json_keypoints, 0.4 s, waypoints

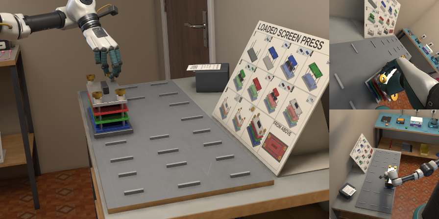R 620 -293 993, 0 1 -100, -8 -100 -1, 22, tips 15 29 125, 24 65 125, 6 67 126, -10 43 56, -22 42 52. Base. Camera -192 -1424 1327, 64 70 -32, 73 -68 -7
{"arm": {"points": [619.8, -294.2, 1113.2, 621.6, -272.6, 993.4, 618.1, -314.3, 993.1], "thumb": [14.8, 29.0, 124.7], "index": [24.4, 64.7, 125.5], "middle": [6.4, 67.0, 125.8], "ring": [-9.9, 42.7, 56.4], "little": [-22.1, 41.6, 51.9]}, "base": [0.0, 0.0, 0.000]}

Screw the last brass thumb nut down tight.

{"arm": {"points": [618.8, -294.5, 1112.8, 620.7, -266.8, 993.0, 616.2, -320.0, 992.5], "thumb": [14.6, 23.3, 124.7], "index": [24.0, 70.5, 125.5], "middle": [6.4, 72.2, 125.8], "ring": [-9.8, 41.7, 60.0], "little": [-21.8, 40.1, 54.1]}, "base": [-0.1, 0.1, 0.000]}
